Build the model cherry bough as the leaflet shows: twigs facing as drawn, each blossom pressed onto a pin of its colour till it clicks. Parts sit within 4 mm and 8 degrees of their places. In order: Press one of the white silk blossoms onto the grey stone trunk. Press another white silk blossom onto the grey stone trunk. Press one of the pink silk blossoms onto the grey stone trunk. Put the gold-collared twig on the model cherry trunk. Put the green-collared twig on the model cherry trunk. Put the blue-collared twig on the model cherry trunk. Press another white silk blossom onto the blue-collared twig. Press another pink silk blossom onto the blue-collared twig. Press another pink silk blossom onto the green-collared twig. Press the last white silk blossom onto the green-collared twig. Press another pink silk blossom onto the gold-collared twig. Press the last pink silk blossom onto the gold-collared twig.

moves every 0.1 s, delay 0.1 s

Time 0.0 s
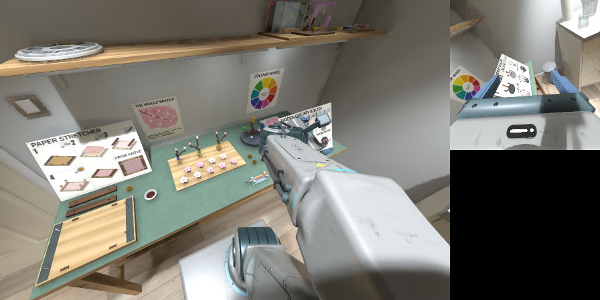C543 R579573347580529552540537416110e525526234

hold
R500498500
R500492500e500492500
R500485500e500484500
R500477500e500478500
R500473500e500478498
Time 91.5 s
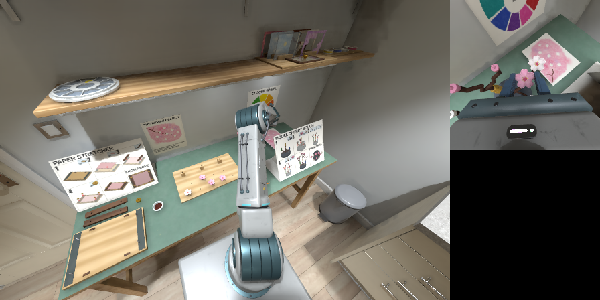C543 R569646466508575566599502486039e525567357

hold
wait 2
R500500501500500500500
hold
hold
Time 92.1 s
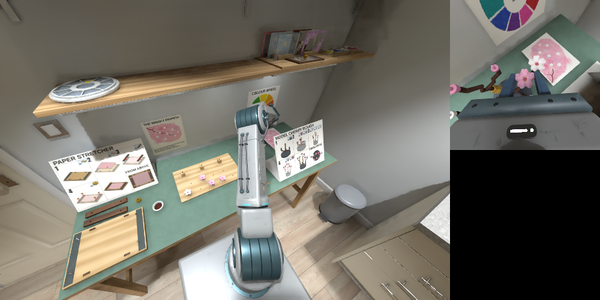C543 R569646466508575566599502486039e525567357

R500501500
R500501500500500500515
R500501500500500500513
hold
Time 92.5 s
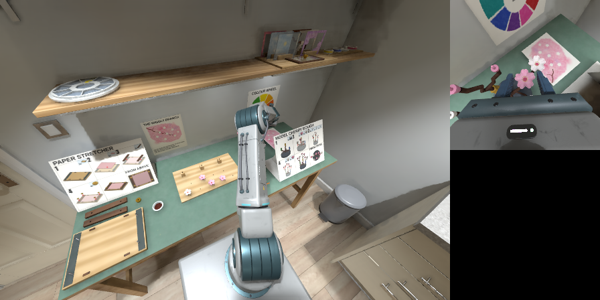C543 R569647466508575566599502486052e525568357

hold
hold
R500495497
R498488493500499500500
R492480485500497500500
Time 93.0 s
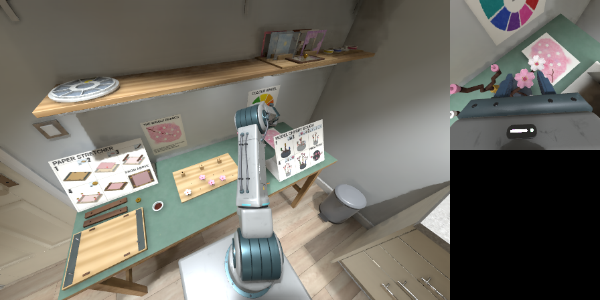C543 R569645465508575566599501486052e525566356

R483476478500496500500
R471482472500494500500
R460493468500492500500
R453504466500489500500
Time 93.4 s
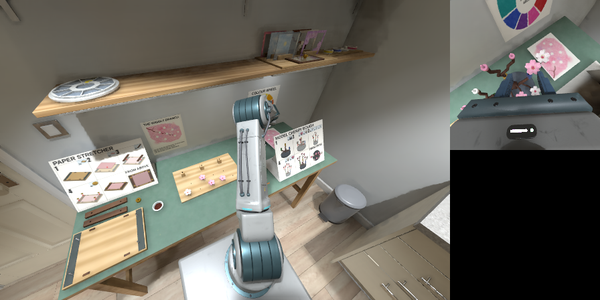C543 R558638455503575566600501494052e522552347

R451509465501488501500
R452512464501487501500
R452514463501487501500
R453516462500486500500
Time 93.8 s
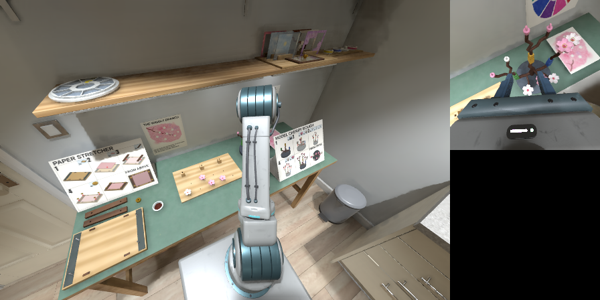C543 R539642440491574567599502511052e524542336

R454518461500485500500
R455519460501484500500
R456521460501484501500
R458523459501485501500
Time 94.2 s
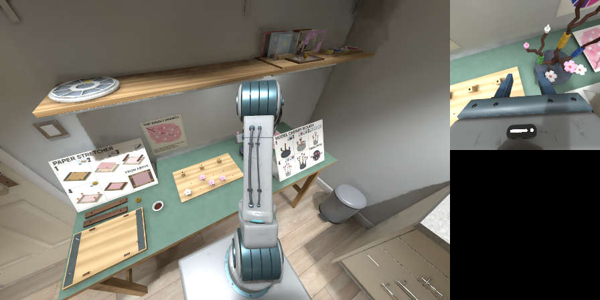C543 R521650424477573565595502532052e521538332

R459524459501485500500
R461525458501485500500
R462526458501485500500
R464528458500486501500
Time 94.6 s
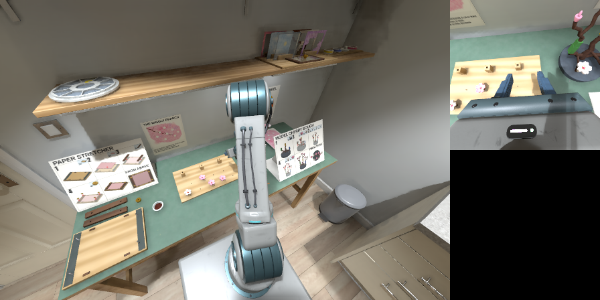C543 R505660407464572560586501550052e515539333

R465530458500487501500
R466530458501488501500
R467532457501489500500e472520515
R470533461500491500500e459527516
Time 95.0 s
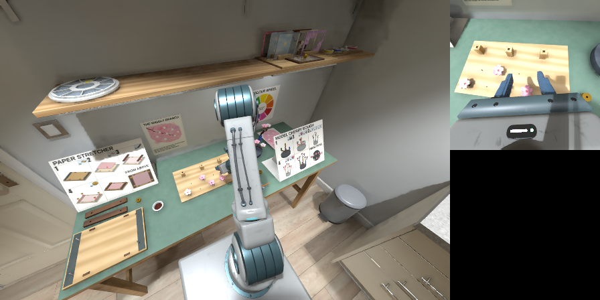C543 R491672389454571554577501564052e506545338

R472534467500492500500e447535515
R478531479500494500500e448537511
R485527490e458534508
R492518498e472525504
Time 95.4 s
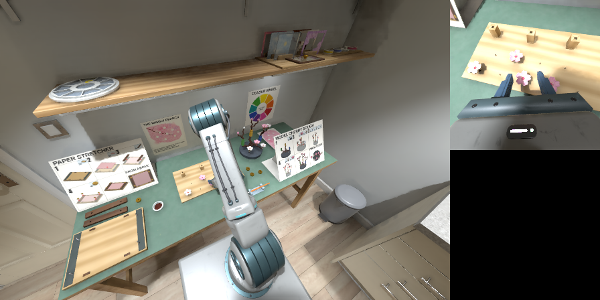C543 R483684380450571550571501570052e487559343

R496511501e482517502
R498506502e487511500
Re489508499
R500501500
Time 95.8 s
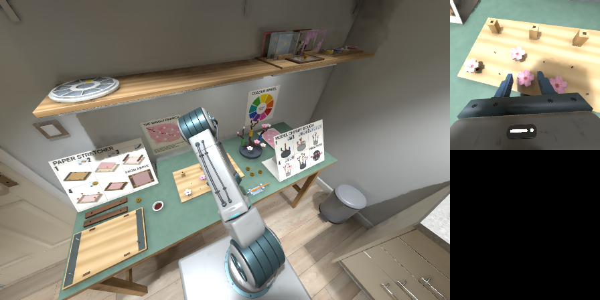C543 R481688380450571550571501570052e481564343

hold
hold
R497506503e489510499
R494512506500501500500e479519498
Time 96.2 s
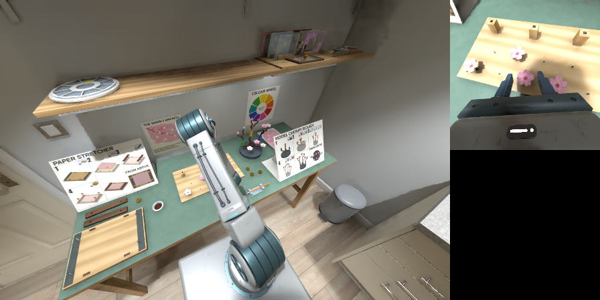C543 R481689381450571550571501570052e478565343

R494515505e478523499
R497512502e484519500
R500507500
R500503500
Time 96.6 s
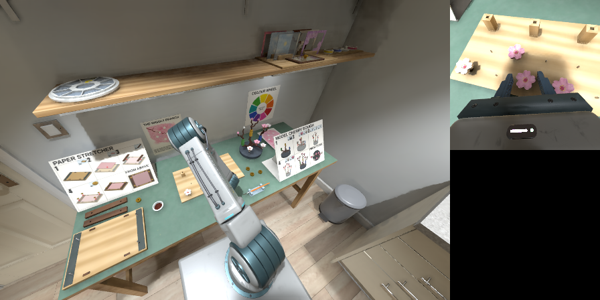C543 R479693382451571550572501570052e472572343

hold
R501500500500500500460
R500500500500500500460
R500500500500500500460
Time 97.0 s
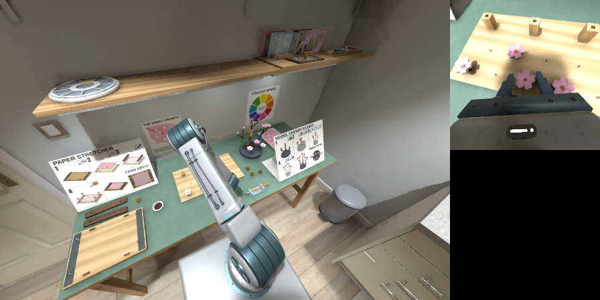C543 R479694382451571550572501570037e472573343

R500500500500500500490
R500500500500500500490
R500500500500500500490
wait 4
R500491500
R501481501
R504468505500502500500
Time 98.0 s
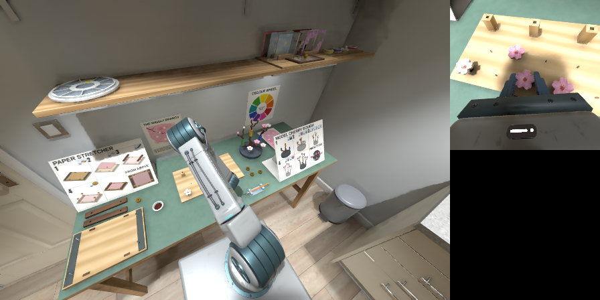C543 R479690382451571550572501570037e473569341

R509462511500505500500
R516460523500508500500
R523462534500509500500
R528465542500511500500
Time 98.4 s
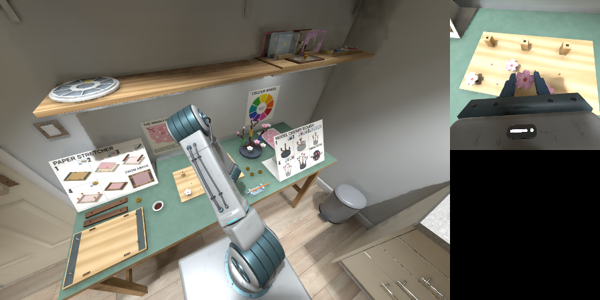C543 R485675390455571555578501563037e480555335

R530467544500512500500
R530467544501514500500
R530467543501514500500
R530467543500514500500
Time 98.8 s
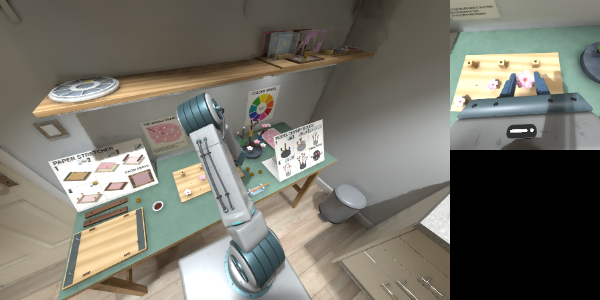C543 R497662408466570562588501548037e489547332

R531466544500514500500
R531466544500514500500
R531467543501514500500
R530467542501513499500
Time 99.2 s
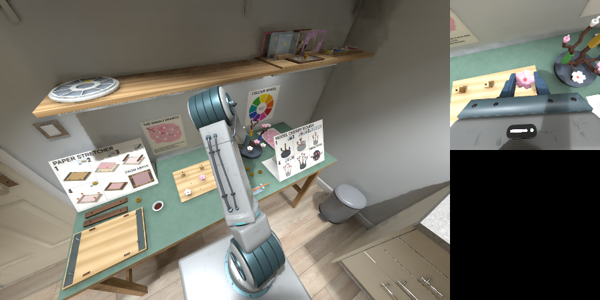C543 R509648426478571567595501530037e496543332

R529467542500511500500
R526471539500509500500
R524478535500507500500
R515491528
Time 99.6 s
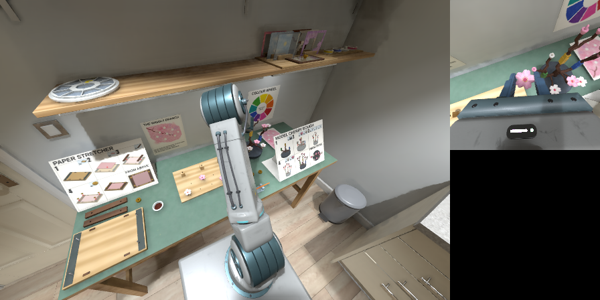C543 R520637442487571570599501517037e502543335

R508500522500502500500
R503506513
R500506507
R500504502
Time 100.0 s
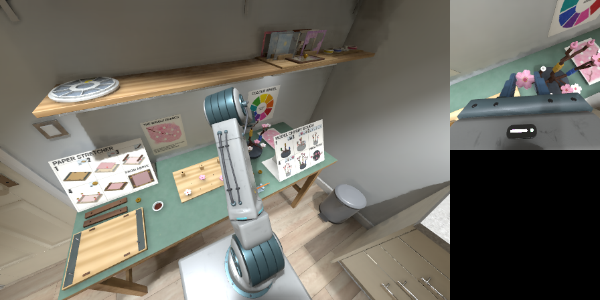C543 R522638448488571570599501515037e503547339

R500502501
hold
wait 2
R500501500
R501503500
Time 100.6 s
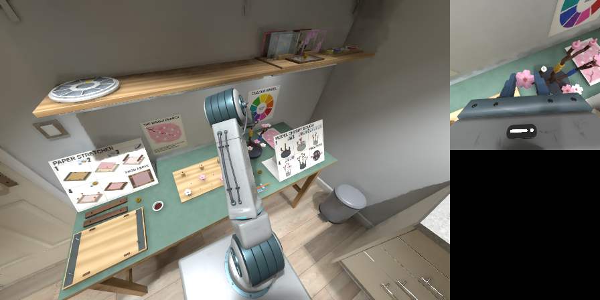C543 R522638448488571570599501515037e503547339

R501505500
R501506500
R500507499
R500507499
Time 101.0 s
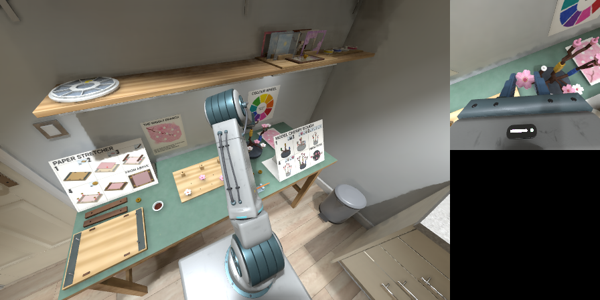C543 R522640448488571570599501516037e503548340

R500506500
R500506500
R500505500
hold
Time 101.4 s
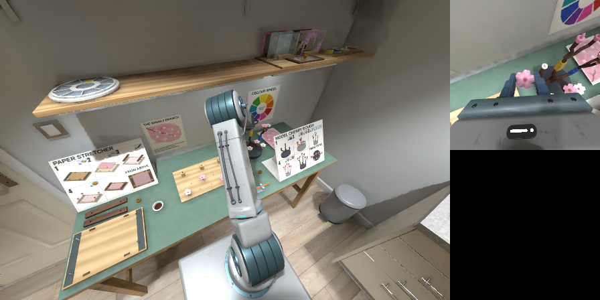C543 R522642448488570570599501515037e503549341

R500503500500500500500
hold
hold
R500500500
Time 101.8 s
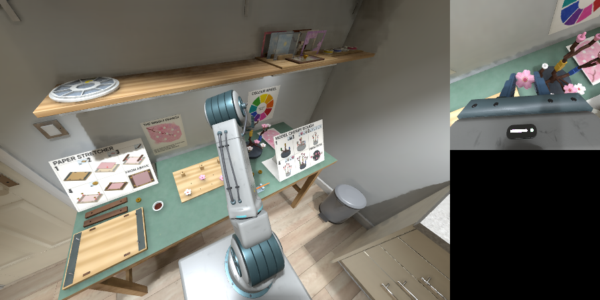C543 R522643448488570570599501515037e503549341

hold
hold
hold
R500500501500500500515
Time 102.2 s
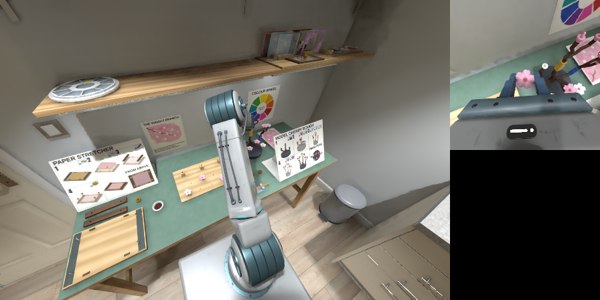C543 R522642448488570570599501515037e503549341

hold
hold
hold
R500500499
R500495496
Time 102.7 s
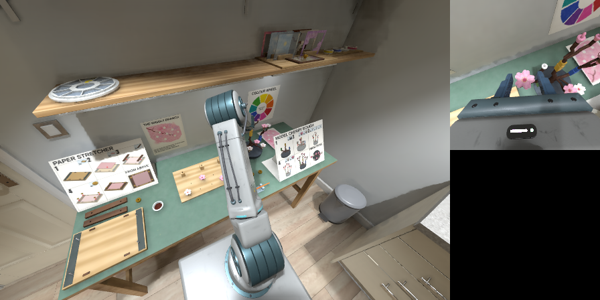C543 R522643448488570570599501516052e503549341

R500488492
R496481486500499500500
R489480481499497500500
R475489477499496500500
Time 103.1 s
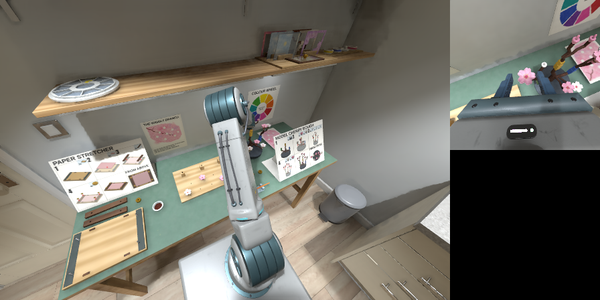C543 R520636443487570570599501517052e503544335

R463501474499495500500
R454512472499493499500
R452516471499492499500
R452519469499491500500
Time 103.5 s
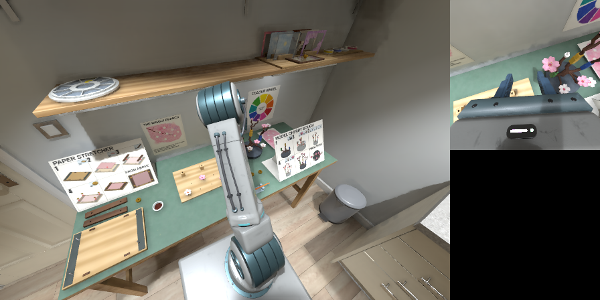C543 R504639432482571568597500526052e498539328

R453519467499491500500
R455521465499490500500e475501488
R457522463499490499500
R459523462499489499500
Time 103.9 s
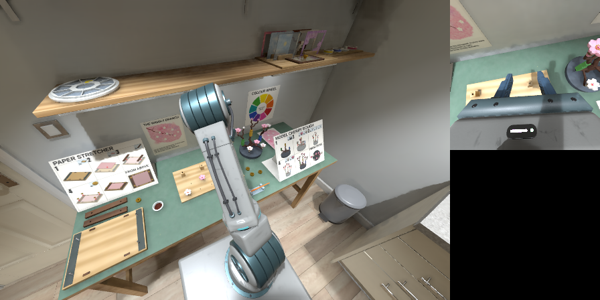C543 R486648418473572564592500538052e489539323

R461523460499489500500
R463525459499489500500
R465526457498490499500
R467526456498490499500
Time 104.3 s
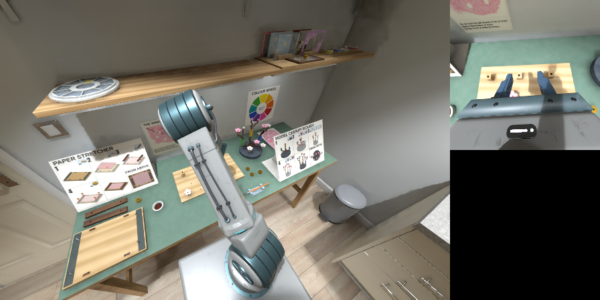C543 R470657401465574558586500552052e479542319

R470526455499490500500
R472527454499490500500
R474528453499491500500
R476528452499492500500
